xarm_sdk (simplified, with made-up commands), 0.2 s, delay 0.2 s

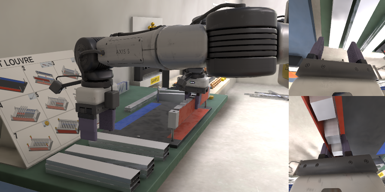R 356 -213 78, 2 -1 -100, 93 -35 2, 25. L 616 232 126, 0 0 -100, -36 -93 0, 66. Base. Camera 479 914 365, 5 -97 -23, -100 -5 2
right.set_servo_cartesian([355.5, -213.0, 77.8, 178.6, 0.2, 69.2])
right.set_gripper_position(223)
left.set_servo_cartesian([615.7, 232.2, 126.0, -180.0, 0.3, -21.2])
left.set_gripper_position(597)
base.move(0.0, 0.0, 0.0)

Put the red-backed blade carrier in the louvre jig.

right.set_servo_cartesian([356.1, -213.6, 45.0, 179.9, 0.2, 69.2])
right.set_gripper_position(146)
left.set_servo_cartesian([615.5, 232.3, 126.0, -180.0, 0.3, -21.2])
base.move(0.0, 0.1, 0.0)
